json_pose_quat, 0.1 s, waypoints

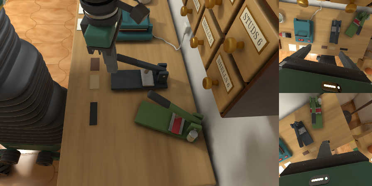R 505 -168 331, 10 -3 -99, -13 -99 1, 0. L 513 131 414, 0 0 -100, 0 -100 0, 110. Camera 550 -511 742, 5 55 -83, 100 3 8
{"right": {"position": [0.505, -0.168, 0.331], "rotation": [0.010, 0.997, -0.065, 0.051], "gripper": 0.000}, "left": {"position": [0.513, 0.131, 0.414], "rotation": [0.001, -1.000, 0.000, 0.000], "gripper": 0.110}}

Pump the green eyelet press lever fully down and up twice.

{"right": {"position": [0.566, -0.143, 0.291], "rotation": [0.011, 0.994, -0.080, 0.070]}, "left": {"position": [0.513, 0.131, 0.415]}}
